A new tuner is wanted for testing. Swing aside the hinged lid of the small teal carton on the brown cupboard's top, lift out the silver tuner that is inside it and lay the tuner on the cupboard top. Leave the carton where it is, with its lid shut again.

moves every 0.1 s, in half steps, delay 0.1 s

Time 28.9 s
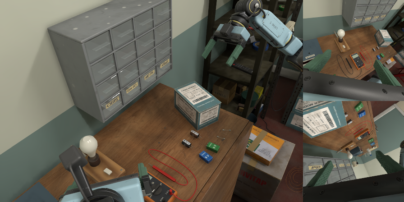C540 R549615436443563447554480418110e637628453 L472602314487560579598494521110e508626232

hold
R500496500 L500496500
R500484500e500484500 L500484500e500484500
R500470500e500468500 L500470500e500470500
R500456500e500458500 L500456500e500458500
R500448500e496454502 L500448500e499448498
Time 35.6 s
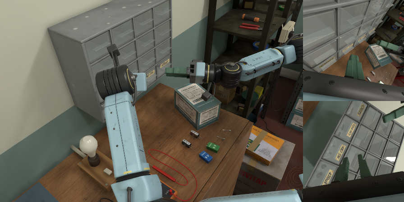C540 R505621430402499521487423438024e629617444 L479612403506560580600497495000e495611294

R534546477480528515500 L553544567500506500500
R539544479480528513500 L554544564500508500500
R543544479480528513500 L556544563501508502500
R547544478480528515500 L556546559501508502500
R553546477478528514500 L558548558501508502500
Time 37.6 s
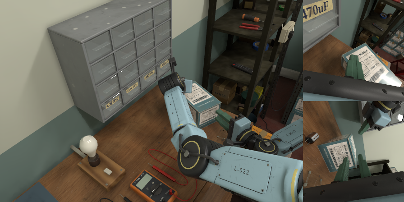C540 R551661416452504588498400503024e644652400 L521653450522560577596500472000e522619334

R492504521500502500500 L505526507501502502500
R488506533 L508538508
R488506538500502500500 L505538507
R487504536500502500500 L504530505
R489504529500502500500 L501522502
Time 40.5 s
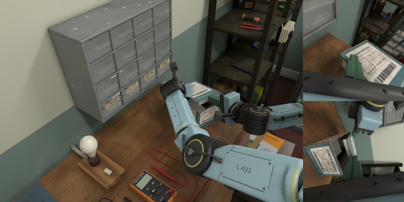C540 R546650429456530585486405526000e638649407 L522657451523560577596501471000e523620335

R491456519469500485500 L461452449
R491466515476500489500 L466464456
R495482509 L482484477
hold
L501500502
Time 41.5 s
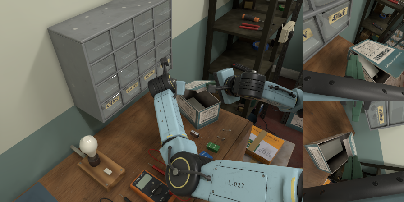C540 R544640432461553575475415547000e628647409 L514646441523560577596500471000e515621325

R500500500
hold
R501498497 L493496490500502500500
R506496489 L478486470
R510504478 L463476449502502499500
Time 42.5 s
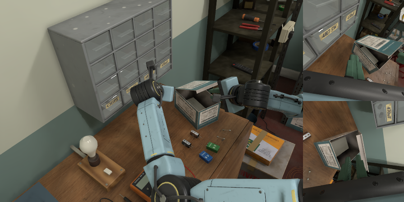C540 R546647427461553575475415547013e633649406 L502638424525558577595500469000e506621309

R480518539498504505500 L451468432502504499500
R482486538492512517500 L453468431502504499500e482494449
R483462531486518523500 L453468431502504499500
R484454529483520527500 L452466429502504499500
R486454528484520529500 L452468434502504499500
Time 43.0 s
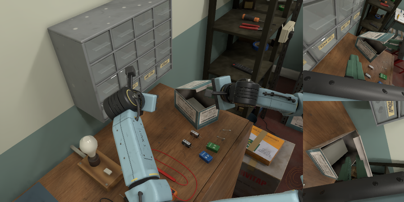C540 R542648436461554575488416553013e631649406 L489630405528557577594500466000e500619295

R486456528484520529500 L456472438502504499500
R487458530483522527500e465492500 L460474443502504499500
R483460531483522527500 L464476448502504499500
R482464534486520528500 L468480457
R481466537486520528500 L473482462502502499500
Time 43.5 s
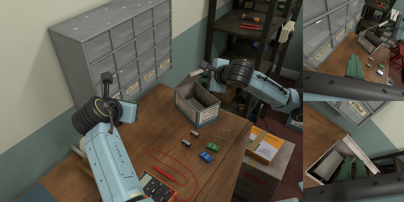C540 R538637444462555574520427565013e621647405 L477622388531555577593500462000e496614284

R480470539484522529500 L478486470
R479474542483522527500 L489494485
R478478544485522526500
R478480544486522528500
R477484543485520526500
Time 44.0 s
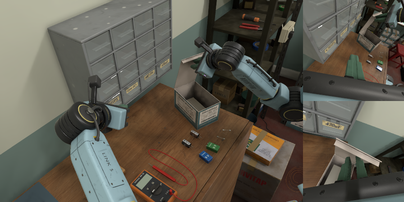C540 R532629455462556573551446567013e611644404 L472619382532554578592500462000e495612280

R478490540486518523500
R482494534489516520500
R487496530490514517500
R493504514488512512500
R507520486480510504500
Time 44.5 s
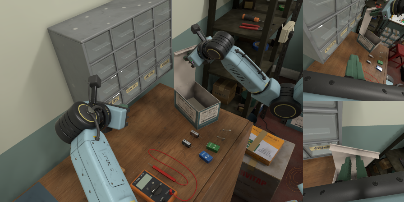C540 R527626465463558573571467563013e603640404 L472619382532554578592500462000e495612280

R518532466472510497500
R522538460469512494500
R520538461469512494500
R519540463467512495500
R518540466467512495500
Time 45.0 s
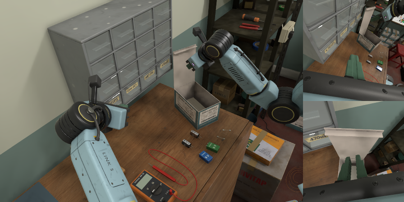C540 R531634458470574560577481561013e600640398 L472619382532554578592500462000e495612280

R517542469468514492500
R515542469468514492500
R512542473468514492500
R512542477469512489500
R512540477469512489500
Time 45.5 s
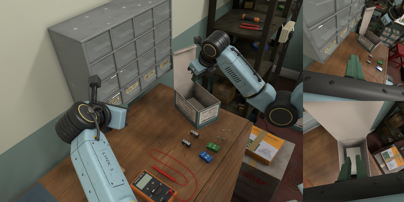C540 R535646449482591538584494555013e596639393 L472619382532554578592500462000e495612280

R511540480470514491500
R509538481473512492500
R506528484480508493500
R503514492489504496500
R500502500497502499500
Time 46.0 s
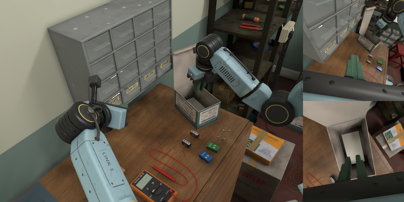C540 R538656444492599515589500546013e592636392 L472619382532554578592500462000e495612280

hold
R500500500
R499510503500500500540
R494528511500498500540
R492544517500498500540
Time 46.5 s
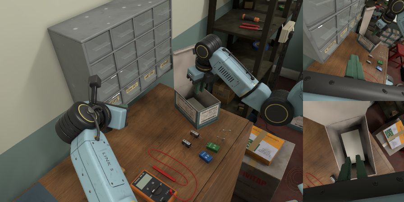C540 R538657444493599514589500546013e592636392 L472619382532554578592500462000e495612280

R495554513502498499540
R496558506502498499540
R498560501500498500540
R500558500500500500526
R500550500501500502500
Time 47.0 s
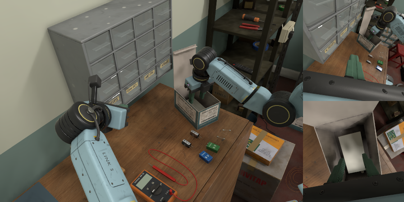C540 R536671447493599514588499547052e595638393 L473619382532554578592500462000e495612280

R500534500
R500516500
hold
hold
hold
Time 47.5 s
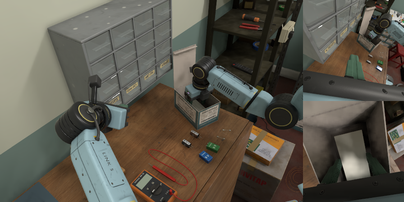C540 R536679447493599514588500547063e597640392 L472619382532554578592500462000e495612280

hold
hold
R500500500500500500511
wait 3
R500504500
R502510499
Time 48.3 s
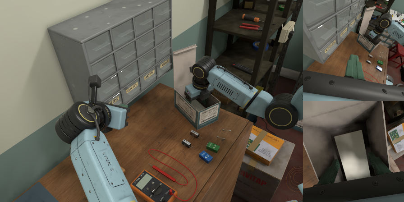C540 R536679447493599514588500547074e597640392 L472619382532554578592500462000e495612280

R502516499
R500522500
R500522500
hold
hold
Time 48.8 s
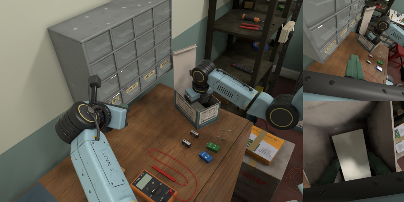C540 R536683447492599514588500547074e597640392 L472619382532554578592500462000e495612280

R502504499499500498460
R500504500499500498460
R501504502500500500460
R501502502
hold
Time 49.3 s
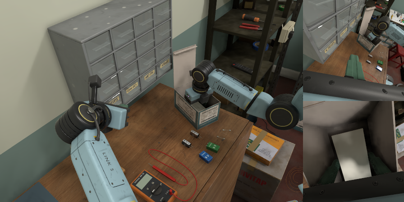C540 R536683447492599513588501547074e597640392 L473619382532554578592500462000e495612280

R501502502500500500460
R501500502500500500490
R501484502502502499490
R501460502502502499490
R499430498500500500500
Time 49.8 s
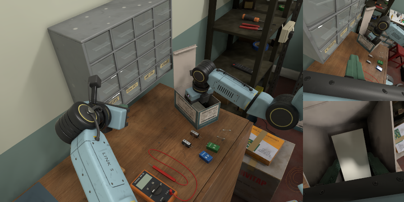C540 R537682447493599514588500547069e597640392 L472619382532554578592500462000e495613280

R499410498
R498404501
R498408501
R500424500
R500446500
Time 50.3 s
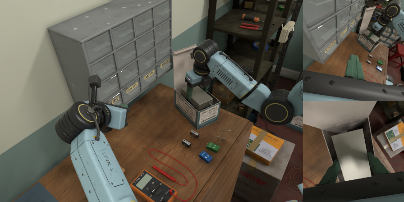C540 R536660447492599514588500547069e592636394 L472619382532554578592500462000e495612280

R500470500
hold
hold
hold
R479498487
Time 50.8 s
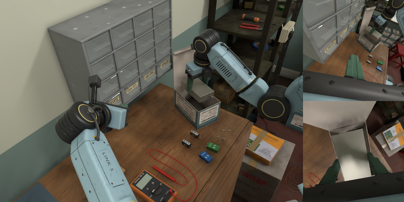C540 R536653447493599514588500547069e590633395 L472619382532554578592500462000e495612280

R455498471
R432498458
R417500449e471472499
R413500444e476468515
R417508444e477466518
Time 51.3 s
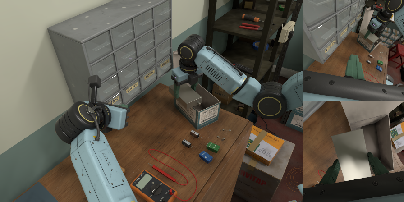C540 R521653437493599514588499547069e584628393 L472619382532554578592500462000e495613280

R423526442e480468513
R435546445501500502500e483474512
R456566463e495488513
R479580481e501500506
R495586493
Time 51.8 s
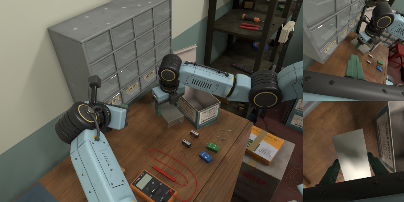C540 R504665424493599514589499546069e579621397 L472619382532554578592500462000e495613280

R499580498
R500564500
R500542500
R500528500500498500500
R502520499
